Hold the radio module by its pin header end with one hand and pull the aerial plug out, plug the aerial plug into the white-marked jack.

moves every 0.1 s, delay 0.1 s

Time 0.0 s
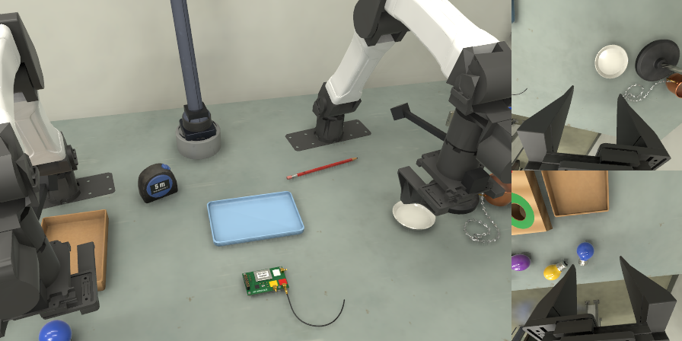C540 R436636346500600503594499535075 L574638397499600501594501535075

hold
R502500501500499499500 L498500499
R505500501499496498500 L495501497500500501493
R510500503498492497500 L489502493499501503500
R518500505496488494500 L483504488499501505495
R524499507496485492500 L478505486499501506500
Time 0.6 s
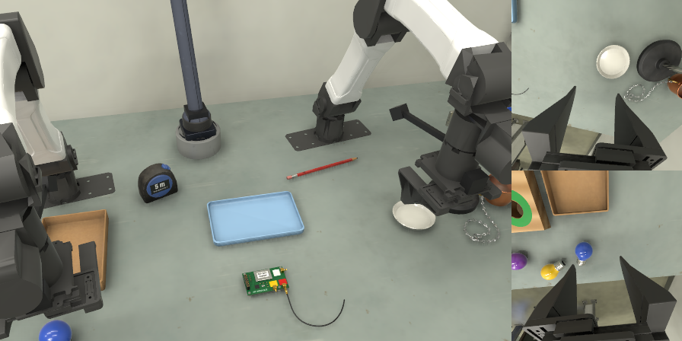C540 R437636346501600502592498539075 L573638396497600501594502534068

R525498508495483491500 L477506484499501506495
R526498508495482491500 L475506484499502507500
R526498509495483492500 L475507483499502507494
R527498508495483492500 L475507484499502507500
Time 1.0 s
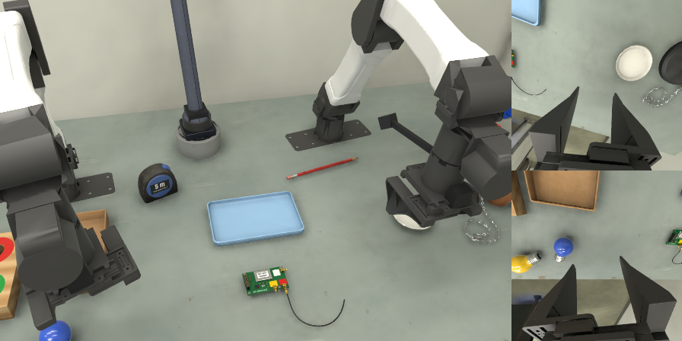C540 R447636349513599498580491559075 L564640390489599499594511532058

R527498509495482491497 L475507484499501506495
R526498509495482491500 L475507484499501506500
R526498509495482491500 L475506483499501507495
R526498509495482491500 L476506482498502507500
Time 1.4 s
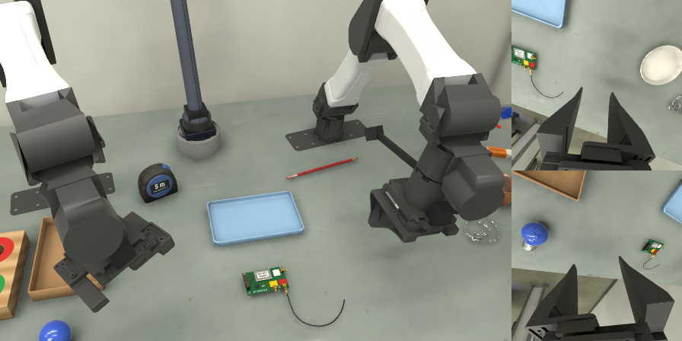C540 R457636352524597496563487577072 L554642384480598498593519530047

R526498508495483491500 L475506482498502507495
R526498508495483491500 L475506483499502506500
R526498509495482491500 L475506483499501506494
R526499510495482491500 L476506483499501507500
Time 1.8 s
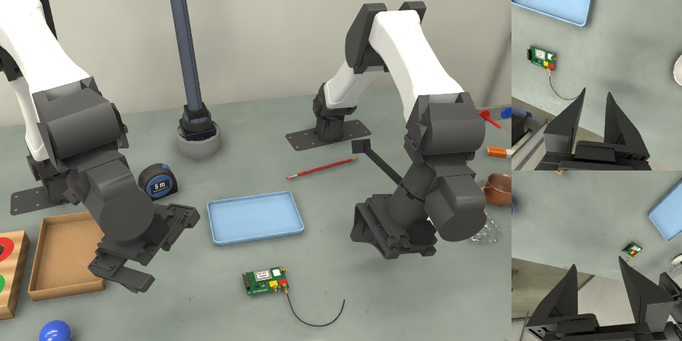C540 R467636355536593497542487590072 L544644378471596497592528527037

R526501510495482491497 L476506485499502507495
R526505510495482491500 L475506484499502507500
R527509510496482491500 L474506484499501507495
R527513509496483491500 L474506483499501507500
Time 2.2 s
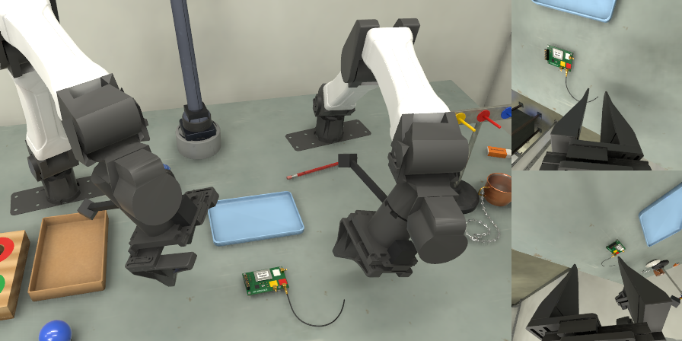C540 R477637359547588502517489598069 L535647371463593496590537524026

R527517509495483491500 L475506484500502506495
R526521510495483492500 L476506484500502506500
R524522511496483493497 L477506485500501506500
R519518509497486494500 L480504488500501506500
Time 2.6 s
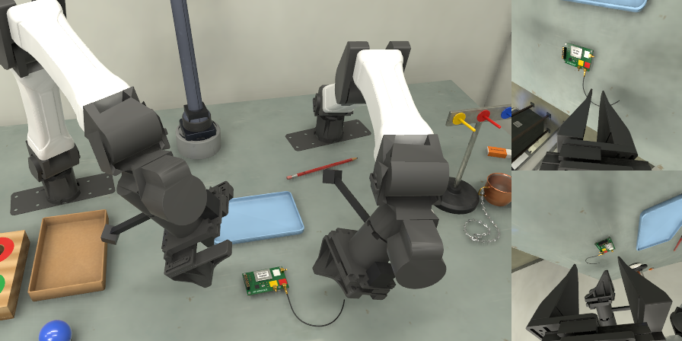C540 R488642362556582508493496600069 L526649365455589495587545522016

R513513506498490496500 L484503493500501504500
R508508504499494498500 L490502497
L495502500501500501497
L498502500501500501497
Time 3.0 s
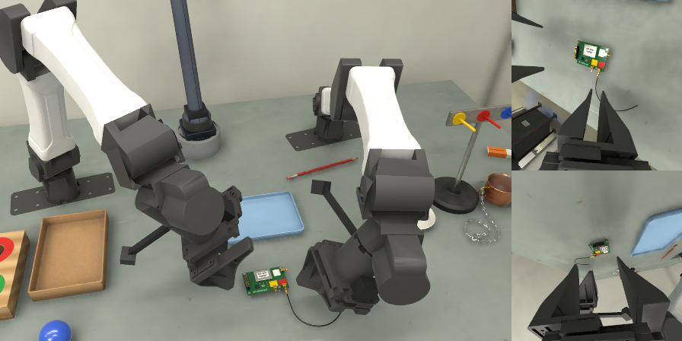C540 R494647364560579513478500598066 L520649361450587494584550520016

hold
hold
hold
R505507503500498500500 L498503501
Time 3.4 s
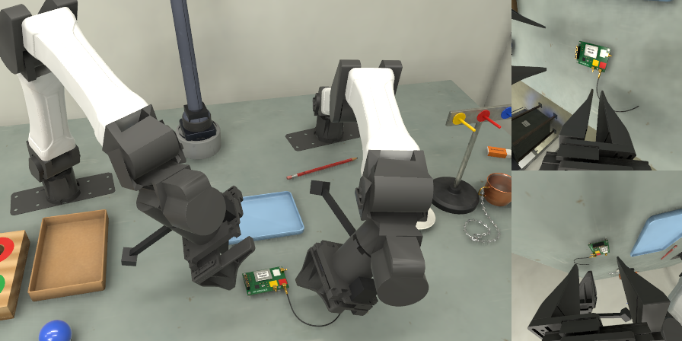C540 R494647364560579513478501598066 L519649361450586494584550520013

R509511505 L497505501502501501500
R513516506499498501500 L496508502
R515519506498498502497 L495509503502502502500
R516521506 L495510504502503502500
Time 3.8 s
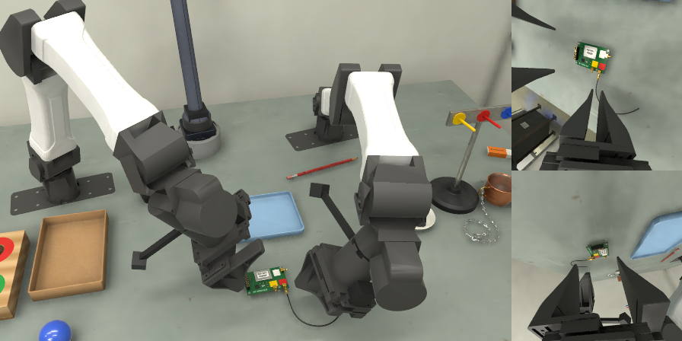C540 R498651366559579514476502597065 L519651361449586496584551520013

R513521506499499501497 L495510504501503502500
R509520505 L495510504501502502500
R505518503499500501500 L495510505502502502500
R502516502 L496506503501502502500
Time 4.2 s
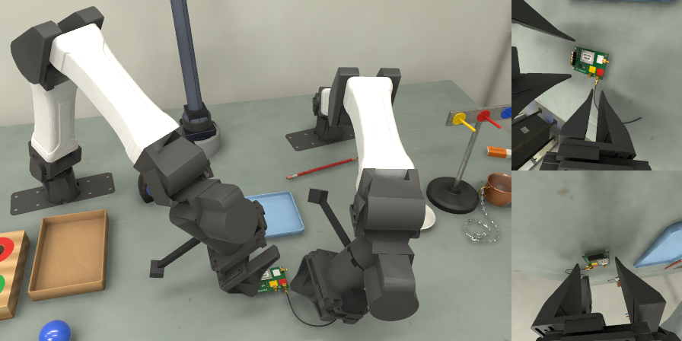C540 R502658368559580513474503597060 L517655363447585499583552519013

R501512501 L497503501
R500508501 L498503501
R500505501500500501497
hold
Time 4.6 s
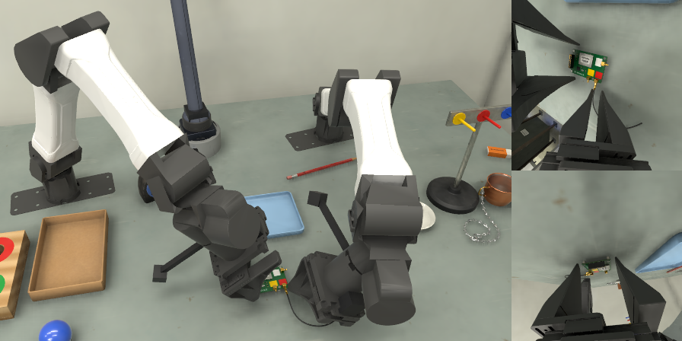C540 R503661368558580513474504597060 L517656363446584501583553518013

hold
hold
hold
R496510503501500503489 L497496499498501501500
R492515504502501505460 L496493498
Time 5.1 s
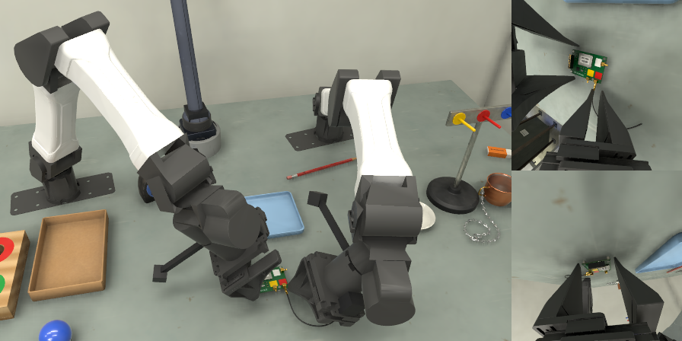C540 R503661368558580513474504597048 L517656363446584501583553518013

R491516505502501505460 L496494498498501501500
R490518507503500506490 L496495497
R486523509504500509490 L497498498498500500500
R481529511505501511490 L497498498
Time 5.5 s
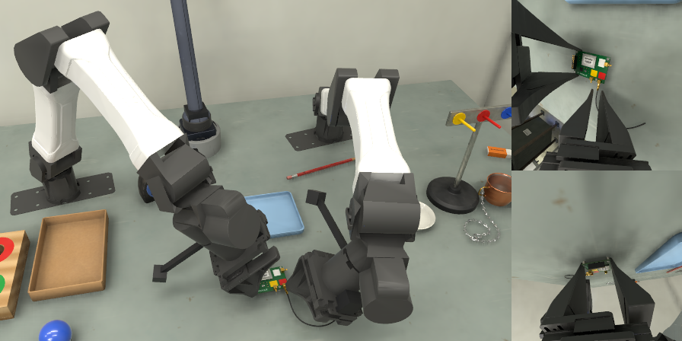C540 R502661368558580513474503597044 L515655363445584500583554517013

R474535513506502514500 L497498499
R471539517507501516500 L497498500499501501500
R469540516507502516500
R469540516
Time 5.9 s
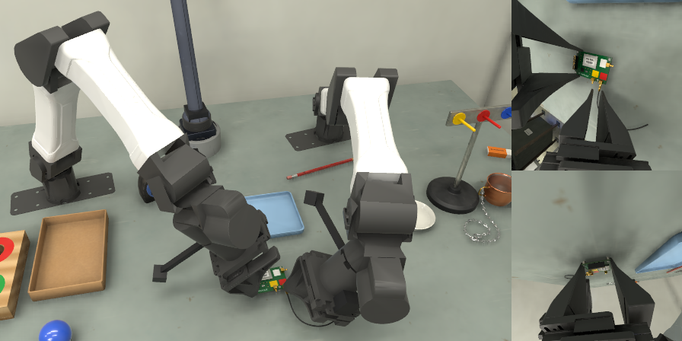C540 R502661368558581513474503597044 L515656363445583500582554516013

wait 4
L499504500500500499500
L500510501501500499500
L500511501501500499500
L498510501
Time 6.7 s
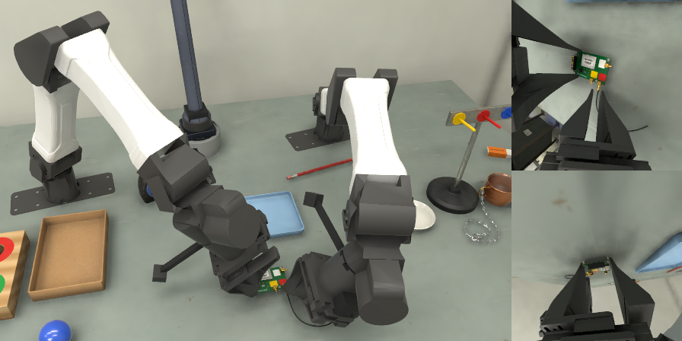C540 R502661368558581512474503597044 L515657363446584500583554517013

L499508501
L499508501
L498506500
L497506500
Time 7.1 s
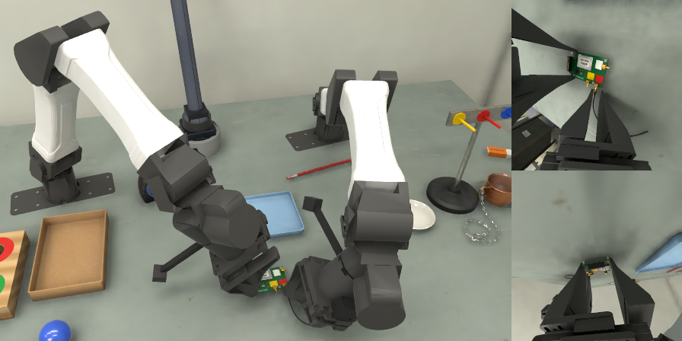C540 R502661368558581512474503597044 L515659363446584500583553517013

hold
hold
L498506501501500499487
hold
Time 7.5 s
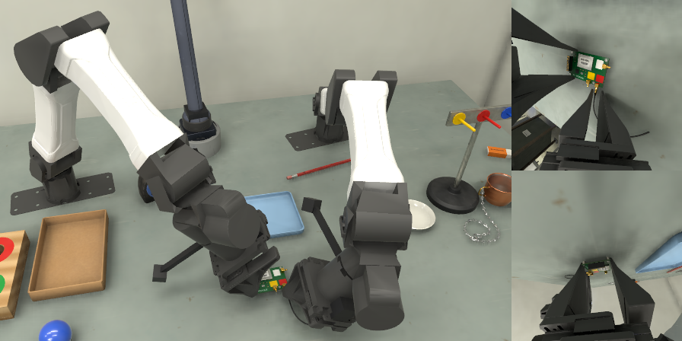C540 R502661368558581512474503597044 L514660363446584500583553517009

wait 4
R466542524511500518500 L504505487494499498500
R463544533514499519500 L507504473487499497500
R457548540517498522500 L509503461481499496500
R453551548520498524500 L512501450476498496500
R448554554522497527500 L514499440471497495500
R444556560524496529500 L517497432467496495500
R440557564526496530500 L518495427465496495500
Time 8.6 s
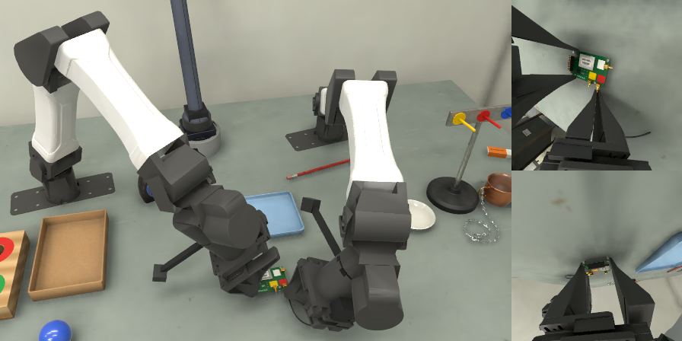C540 R502661369557581514474502597044 L515659362446584498583553517003

R438558568527496531500 L517494432468496495500
R437558568528496532500 L510493463483498497500
R439556566527496531500 L503498486
R443555559524497529500 L496504504502501500500
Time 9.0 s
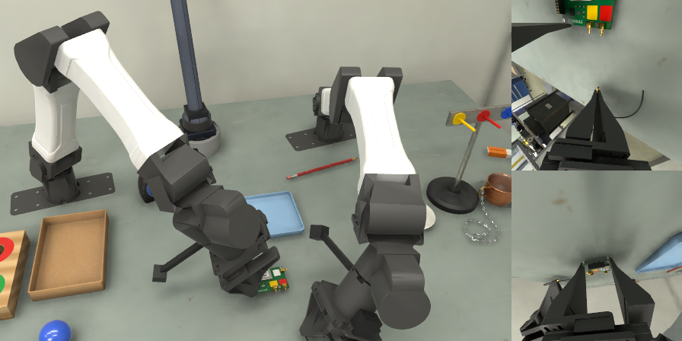C540 R502662369557581515473502596044 L520658344450582471585553504003

R449552551521499526500 L492509520509502500500
R455549543518499523500 L491508528513502501500
R460547537515500521500 L490507530513502502500
R461546536515500520500 L493502520509501501500
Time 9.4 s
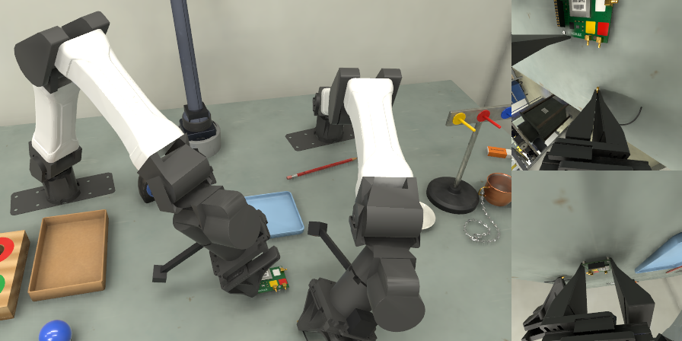C540 R502661369557581514473502596044 L518660349449584479585553508003

L496502511505501500500
hold
hold
R465544525511501519500 L500500502500498501500
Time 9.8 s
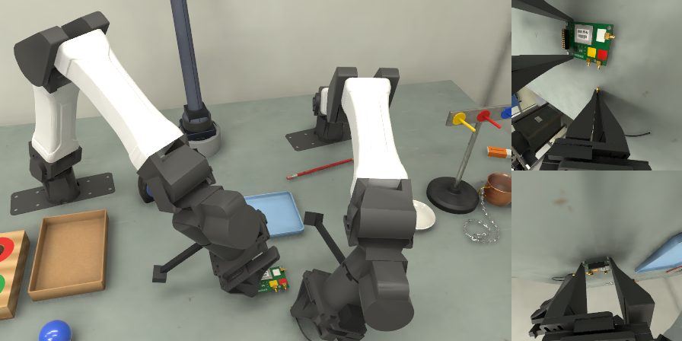C540 R502661369558580514473503596044 L516660354448584486584553511003

R469542516507503517500 L502499503501494502500
R470541516507503517500 L503498507501490504500
L506495508501486505500
L509493510501483506500
